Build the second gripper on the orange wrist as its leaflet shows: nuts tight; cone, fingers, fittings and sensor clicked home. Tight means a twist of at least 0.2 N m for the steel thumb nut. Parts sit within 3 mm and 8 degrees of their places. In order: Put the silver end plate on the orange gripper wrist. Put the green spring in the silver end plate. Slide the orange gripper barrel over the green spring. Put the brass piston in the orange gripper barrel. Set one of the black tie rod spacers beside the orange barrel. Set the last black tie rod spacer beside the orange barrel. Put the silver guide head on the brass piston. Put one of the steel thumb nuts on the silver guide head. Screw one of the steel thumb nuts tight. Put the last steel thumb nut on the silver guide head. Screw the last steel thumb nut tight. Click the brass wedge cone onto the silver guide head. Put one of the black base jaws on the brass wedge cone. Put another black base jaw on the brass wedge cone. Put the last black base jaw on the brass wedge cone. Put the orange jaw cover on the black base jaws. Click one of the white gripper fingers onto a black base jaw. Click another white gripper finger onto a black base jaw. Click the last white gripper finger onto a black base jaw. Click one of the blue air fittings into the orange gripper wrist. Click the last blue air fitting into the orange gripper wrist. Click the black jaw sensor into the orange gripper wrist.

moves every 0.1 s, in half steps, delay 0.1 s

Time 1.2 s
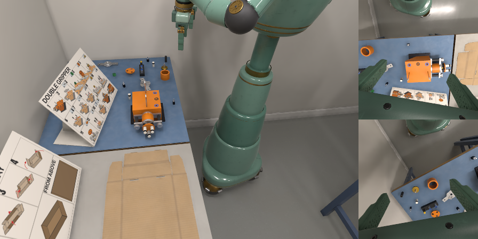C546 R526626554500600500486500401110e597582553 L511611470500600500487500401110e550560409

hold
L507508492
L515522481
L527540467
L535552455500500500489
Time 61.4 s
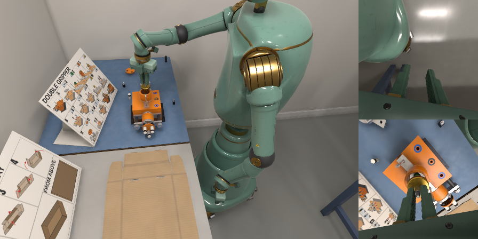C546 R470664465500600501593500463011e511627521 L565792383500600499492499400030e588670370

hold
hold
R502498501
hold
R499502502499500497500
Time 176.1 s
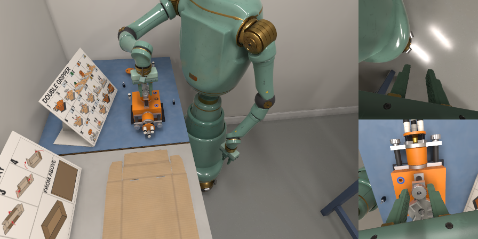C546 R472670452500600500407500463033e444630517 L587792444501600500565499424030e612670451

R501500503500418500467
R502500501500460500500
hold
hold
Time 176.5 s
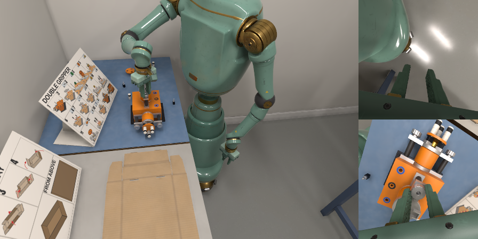C546 R472670452500600500435500424025e447634518 L587792444501600500564499424030e612670451

R502500501500524500500
R502500501500568500500
R502500501500600500500e485476499
R502500501500608500500
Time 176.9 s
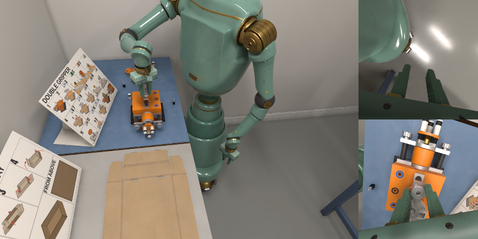C546 R471670452500600500414500448025e445632518 L587792444501600500564499424030e612670451

R502500501500612500500
R502500501500612500500e488472501
R504500502500610500500
R504500502500610500500
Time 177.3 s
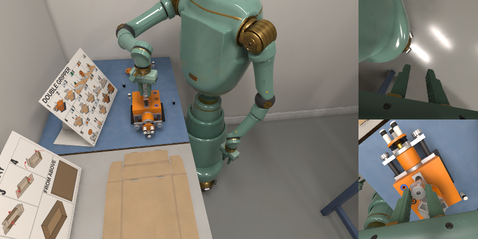C546 R471670452500600500404500528025e442626518 L587792444501600500564499424030e612670451

R504500502501610498500
R504498502501610498500e492476498
R504498502499610497500
R504498500498612499500
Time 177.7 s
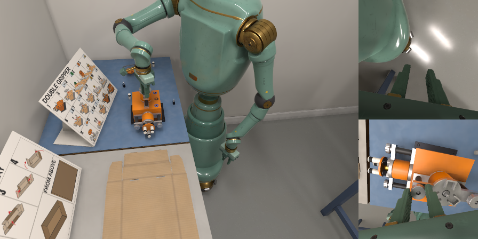C546 R471670452500600500455500589025e440620517 L587792444501600500564499424030e612670451

R506498501500610500500
R506498501501610498500
R506498501499610497500e495478497
R505498498498610499500
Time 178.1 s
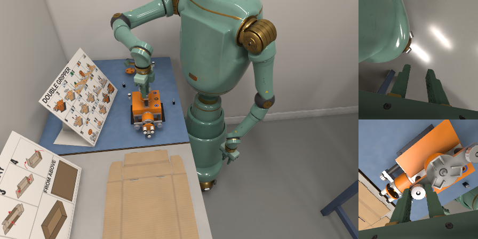C546 R471670453500600500536500593025e438614517 L587792444501600500564499424030e612670451

R505498498498610499500
R505498498498610499500
R505498498498610499500
R505498498498610499500e499480497
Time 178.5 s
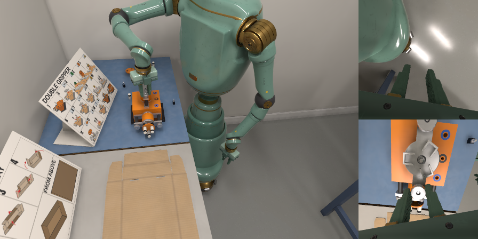C546 R471670453500600501593500537025e437608516 L587792444501600500564499424030e612670451

R505498498498610499500
R505498498498610499500
R504498497498610499500
R504498497498610499500
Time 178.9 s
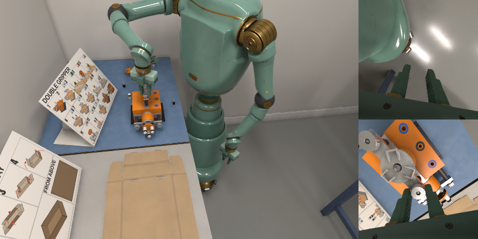C546 R471670453500600500591500458025e437603515 L587792444501600500564499424030e612670451

R504498497498612499500
R504498497498612499500
R504498497498610499500
R503498499498610499500e503476495
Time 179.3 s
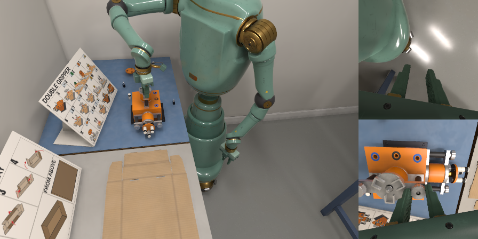C546 R471670453500600500531501405025e438596514 L587792444501600500565499424030e612670451

R503498499498588499500
R503498499498542499500
hold
hold
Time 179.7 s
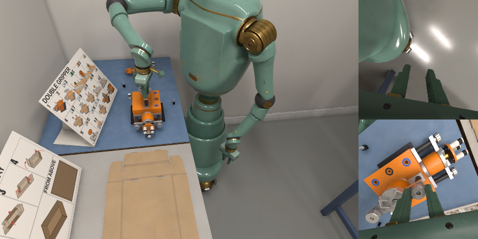C546 R471670453500600501481501402025e438592513 L587792444501600500565499424030e612670451

hold
R503498499498500499510
R503498499498500499508
R500498500500494500500
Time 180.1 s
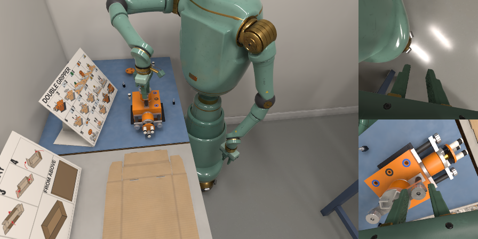C546 R472670452500600500481500402035e438592513 L587792444501600500564499424030e612670451

R500498500500458500500
R500498500500416500500
R499500502500396500500
R499500502500392500500
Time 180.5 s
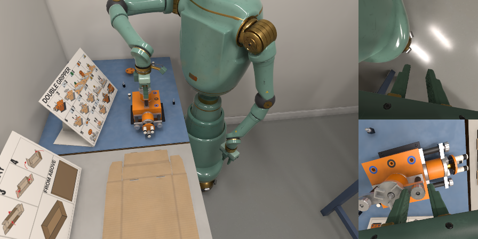C546 R472670452500600500523500403033e438594513 L587792444501600500564499424030e612670451

R500500500500390500500
R500500500499390502500
R500500500499392502500e499534506
R500500500500392500500
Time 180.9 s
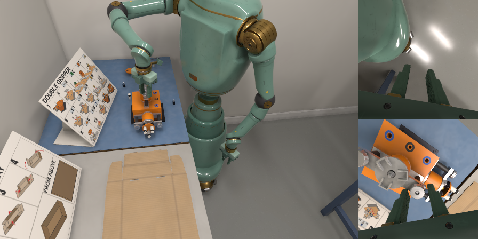C546 R472670452500600500587500450033e437600515 L587792444501600500564499424030e612670451

R499500502500390500500
R502500501500390500500
R502500501502392501500
R500500500501392503500
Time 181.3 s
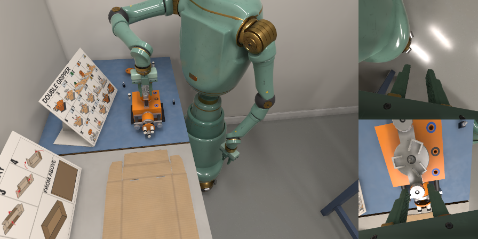C546 R472670453501600500595499530033e437607516 L587792444501600500564499424030e612670451

R500498500499390502500
R499500502500390500500e504532505
R500500500500392500500
R500500500500392500500
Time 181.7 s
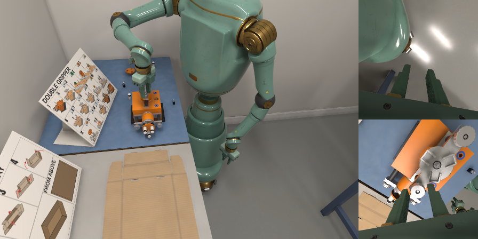C546 R471670453500600500542500591033e438612517 L587792444501600500564499424030e612670451

R500498500499392502500
R502500501499392502500
R502500501500392500500e511532501
R500500500500390500500
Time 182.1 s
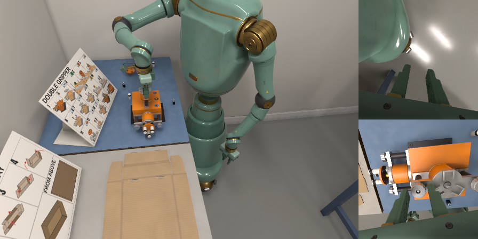C546 R472670453500600500463500593033e439618517 L588792444501600500564499424030e612670451

R500500500500390500500
R500500500499392502500
R500500500499392502500e512530499
R499500502500390500500
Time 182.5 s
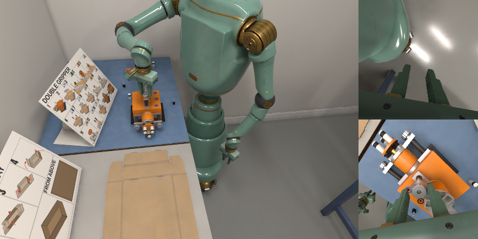C546 R472670452500600500407500536033e441624518 L587792444500600500564499424030e612670451

R500500500502390501500
R500500500499390502500e517528498
R500500500500392500500
R500500500500396500466
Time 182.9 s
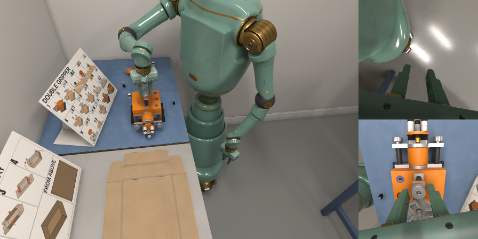C546 R472670452500600500411500455033e444630517 L587792444501600500564499424030e612670451

R500500500500432500500
R502500501499474502500
hold
R500500500500506500500
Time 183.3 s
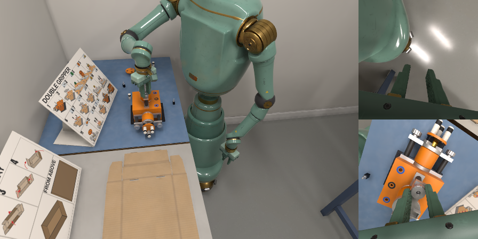C546 R472670452500600500436500423025e446633518 L587792444501600500564499424030e612670451

R500500500500542500500e497496501
R500500500500586500500
R502500501500608500500
R502500501500606500500e486474501
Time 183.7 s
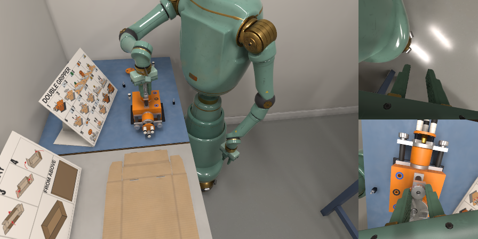C546 R471670452500600500410500457025e445632517 L587792444501600500564499424030e612670451

R502500501500584500500
R502500501500556500500
R502500501500542500500
R502500501500538500500
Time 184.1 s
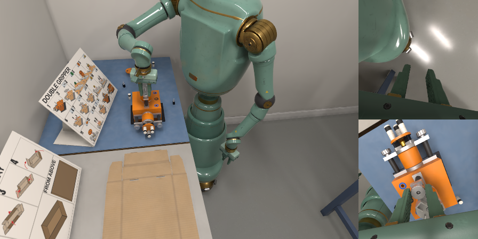C546 R471670452500600500401499511025e443627517 L587792444501600500564499424030e612670451

R502500501500536500500
R502500501500538500500
R502500501498538499500
R502500501499538497500
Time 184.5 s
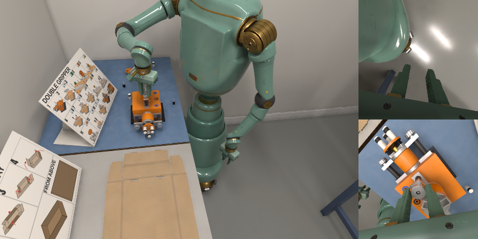C546 R471670452499600500407499538025e442624517 L587792444501600500564499424030e612670451

R500500500500498500500
hold
hold
hold
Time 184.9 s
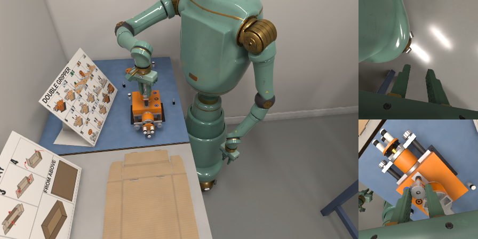C546 R471670452500600500409500541025e441624518 L587792444501600500564499424030e612670451

hold
R500498500500532500500
R500498500500566500500
R500498500500580500500
R500498500500582500500e495484497
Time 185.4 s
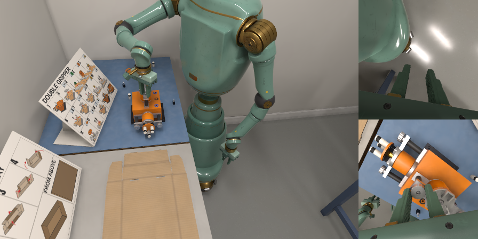C546 R471670452500600500420500560025e441622517 L587792444501600500564499424030e612670451

R502498501500580500500
R503498499500580500500
R503498499500582500500
R503498499500582500500
